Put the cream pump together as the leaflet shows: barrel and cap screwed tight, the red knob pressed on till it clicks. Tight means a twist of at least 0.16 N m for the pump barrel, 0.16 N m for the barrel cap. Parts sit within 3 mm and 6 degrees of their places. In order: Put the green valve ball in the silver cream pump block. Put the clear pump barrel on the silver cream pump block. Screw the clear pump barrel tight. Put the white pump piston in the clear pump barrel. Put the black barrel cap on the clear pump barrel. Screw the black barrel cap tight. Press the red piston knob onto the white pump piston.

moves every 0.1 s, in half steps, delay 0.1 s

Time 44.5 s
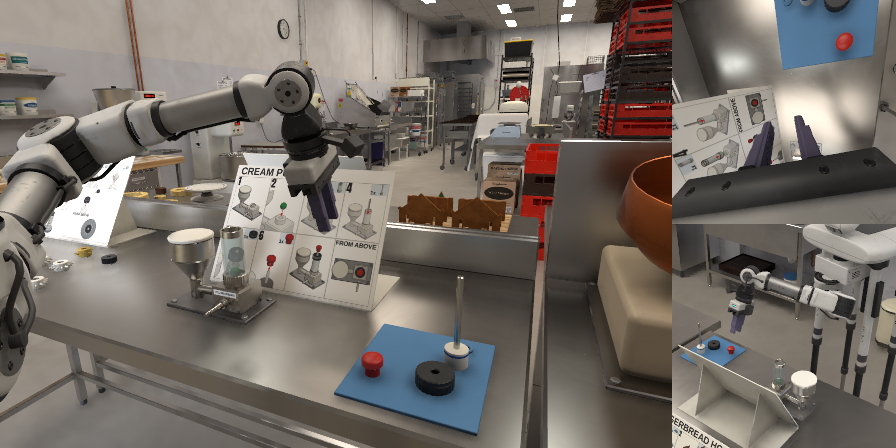C516 R498553426521595523472529409029e396519413

R576504451485464487500e576524517
R576506451484464488500
R576506451484462488500
R578506450484462488500
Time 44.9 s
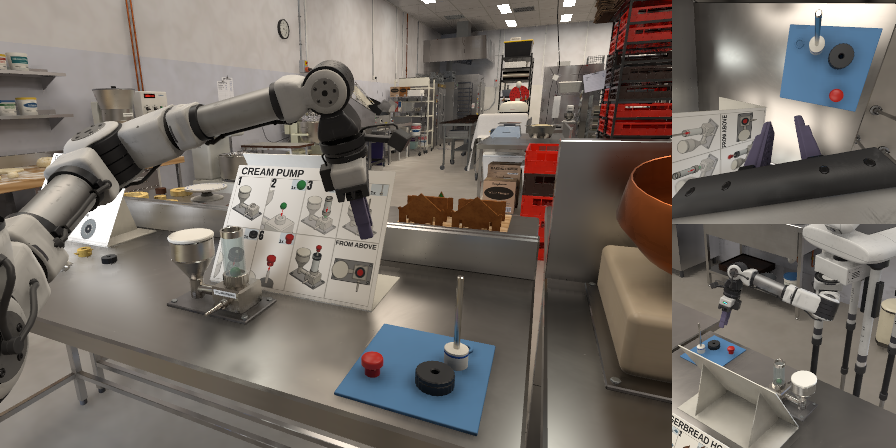C516 R514554416524595519498520402029e411521416

R582506448484464488500
R584510447484464488500
R587514447487464488500
R585522450489464487500
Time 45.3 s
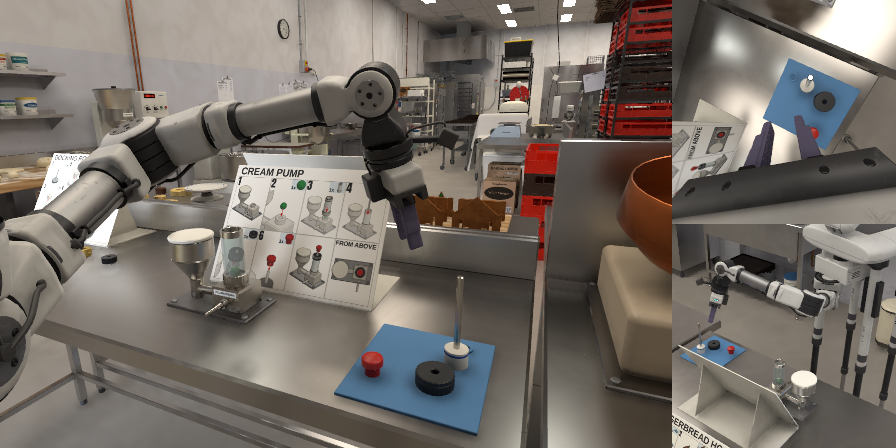C516 R531556405527595514525508403029e426519414

R579532455492468487500
R558536470495478489500
R535534486497488493500
R514522498
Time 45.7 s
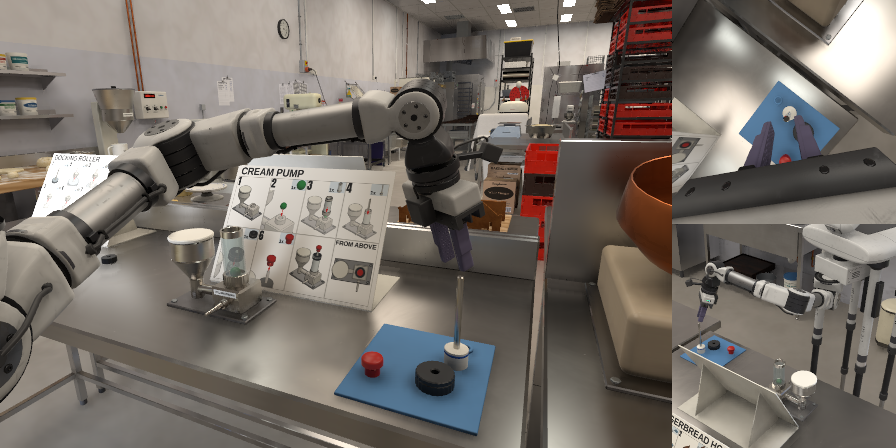C516 R545562397530594515544501410029e439520411

hold
R500500500500500500500
hold
hold
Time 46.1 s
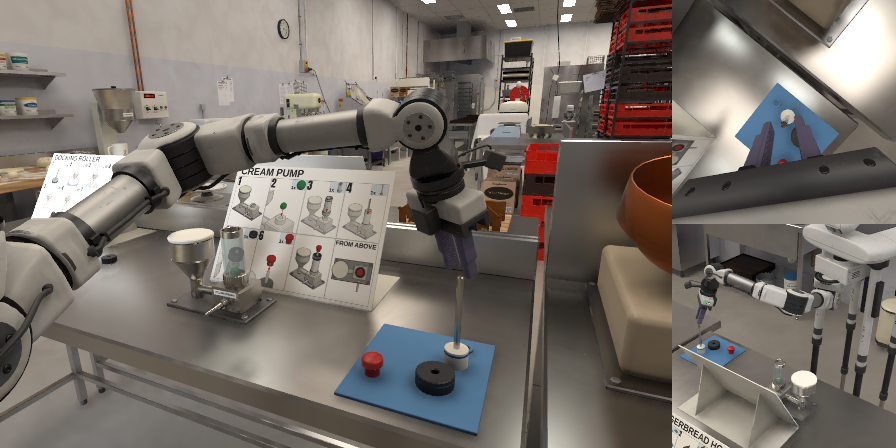C516 R546564397531594515545500411029e441521411

R499512502
R500528503
R505546503
R507554505498500499500
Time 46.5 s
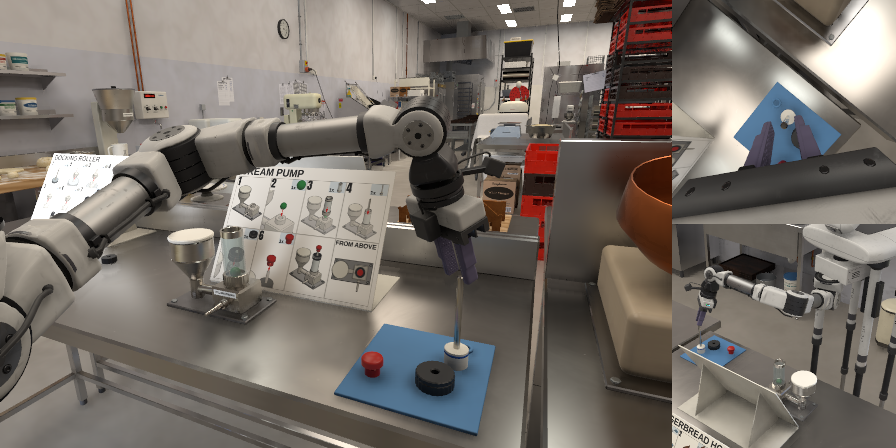C516 R546569398531594516545500411029e441523412

R505550503
R505536503
R504518501
hold
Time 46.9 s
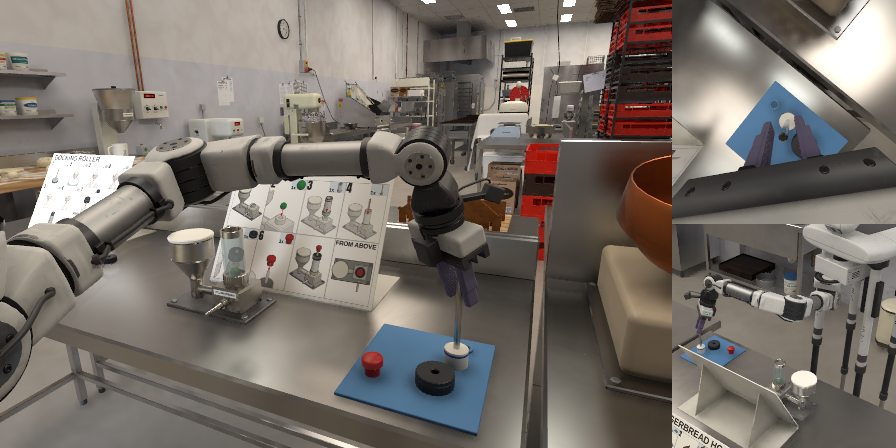C516 R547576398531594515545499411029e441527413

hold
R500498500500500500494
hold
hold
R500500500500500500494
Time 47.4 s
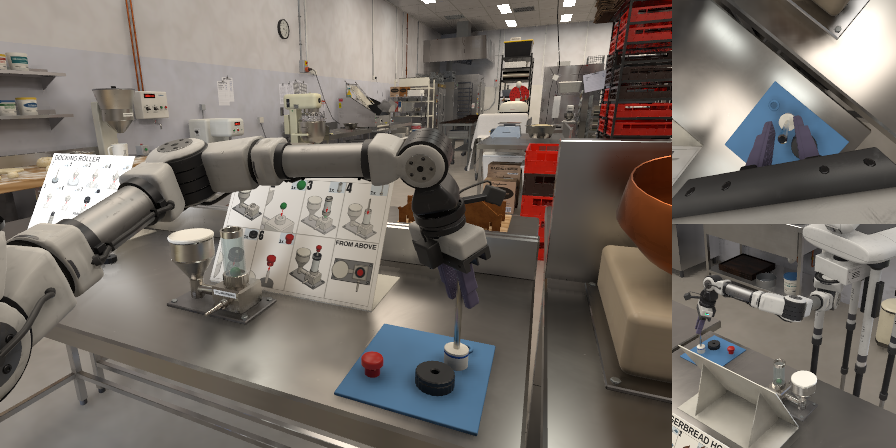C516 R547576398531594515545499411023e441527413

R499500502500500500494
R499500502500500500494
R500500500500500500494
R501500498500500500495
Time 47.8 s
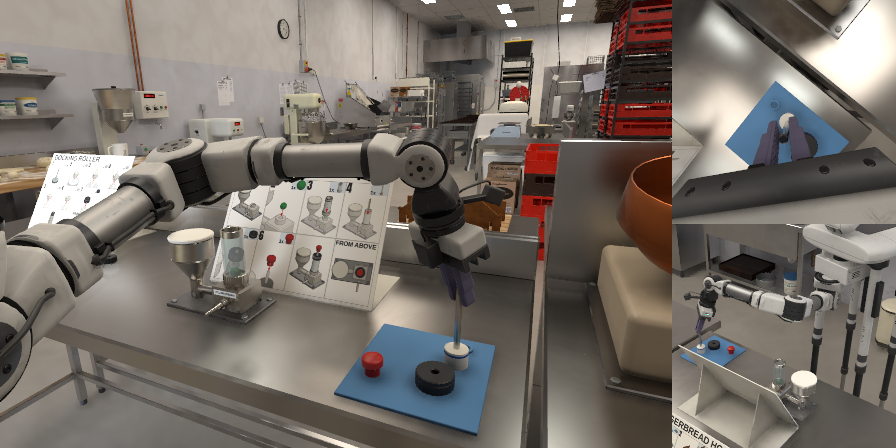C516 R547576399531594515545499411011e441527413

R500500500500500500496
hold
hold
R500490500500500500497
R500480500
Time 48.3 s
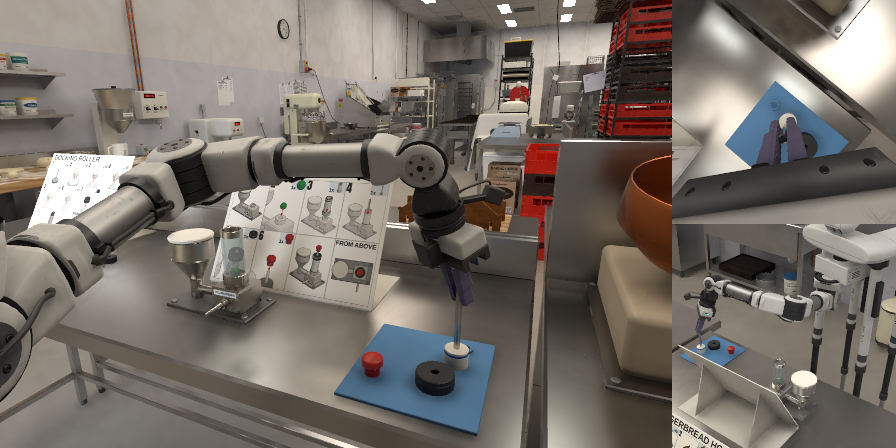C516 R547576398531594515545499411009e441527413

R500464500
R498456499
R498458499
R500470500
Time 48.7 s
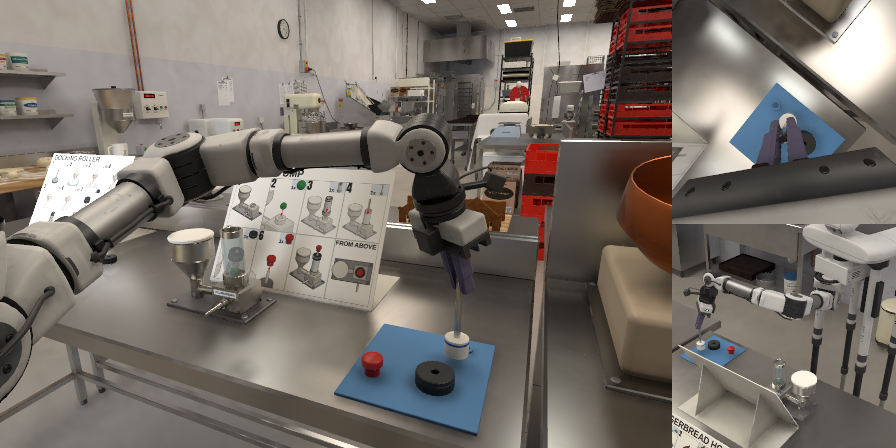C516 R547570398531594515545499411009e441525412

R500486500
hold
hold
R491486506500498500500
